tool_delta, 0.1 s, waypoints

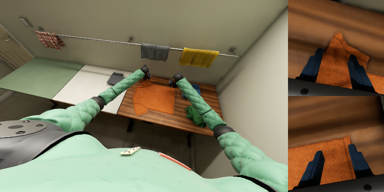R 307 769 680, 9 93 37, 97 0 -23, 44. L 25 769 801, 11 89 44, 97 0 -23, 44. Base. Camera 826, 0 81 59, 100 0 0

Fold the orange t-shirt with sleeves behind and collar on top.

R494501495501499496500 L493501492500500500500 B500500500
